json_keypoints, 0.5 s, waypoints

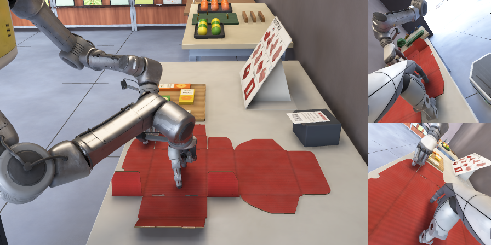R 579 -41 17, 1 1 -100, 14 99 1, 58, tips 10 -1 133, 16 100 136, 7 47 73, -11 44 65. L 455 174 4, 1 -8 -100, -9 99 -8, 28, tips 15 -20 121, 17 -81 123, 7 -47 80, -11 -43 71. Base. Camera 653 -1010 627, -6 90 -43, 100 5 -3
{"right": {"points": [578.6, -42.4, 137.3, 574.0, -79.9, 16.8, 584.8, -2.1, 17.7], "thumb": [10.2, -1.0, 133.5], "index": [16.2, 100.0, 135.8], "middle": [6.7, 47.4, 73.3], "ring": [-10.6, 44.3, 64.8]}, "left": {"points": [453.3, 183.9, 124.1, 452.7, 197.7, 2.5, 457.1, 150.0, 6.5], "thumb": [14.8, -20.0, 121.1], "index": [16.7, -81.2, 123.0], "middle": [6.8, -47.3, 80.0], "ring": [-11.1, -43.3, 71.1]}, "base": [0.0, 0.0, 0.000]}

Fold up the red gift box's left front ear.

{"right": {"points": [578.3, -45.5, 124.5, 573.9, -74.4, 3.8, 582.6, -11.3, 5.2], "thumb": [11.2, 12.0, 134.5], "index": [17.2, 90.0, 136.8], "middle": [6.7, 48.4, 68.6], "ring": [-10.7, 46.2, 60.9]}, "left": {"points": [455.7, 168.2, 127.7, 454.5, 179.4, 6.8, 457.9, 142.1, 9.1], "thumb": [15.2, -21.5, 123.0], "index": [16.6, -81.3, 123.0], "middle": [6.8, -47.5, 79.4], "ring": [-11.2, -43.2, 70.4]}}
